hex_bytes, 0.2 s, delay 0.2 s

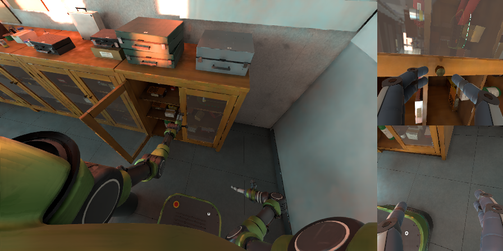R 377 963 167, -10 85 51, 99 8 7, 126, tips 0 -75 146, 12 74 147, -12 74 147. L -61 846 698, 24 20 95, -5 98 -20, 45, tips 0 31 145, 12 -31 147, -12 -31 147. Camera 1472, 0 81 58, 100 0 0

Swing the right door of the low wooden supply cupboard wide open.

8008008008008008000008008008008008008008008008008007FE84B800800800C2A8007DA800800824800800824800
